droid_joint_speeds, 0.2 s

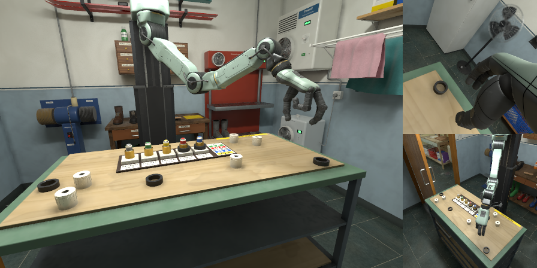R joints -31 47 69 -6 -77 8, 743 404 173, 2 1 -100, 93 38 2, 64, tips 19 15 148, 31 97 150, 8 98 150, -13 48 80. Torso joints 685. Base. Camera 1236 -121 300, -91 31 -27, 32 95 -2

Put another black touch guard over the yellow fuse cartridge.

[-0.12, 0.43, -0.88, -0.07, 0.46, 0.13, 0.45, 0.000, 0.000, 0.000, 0.000, 0.000, 0.000, 0.000, 0.000, 0.000, 0.000, 0.000, 0.000, 0.000, 0.000, 0.000, 0.00]
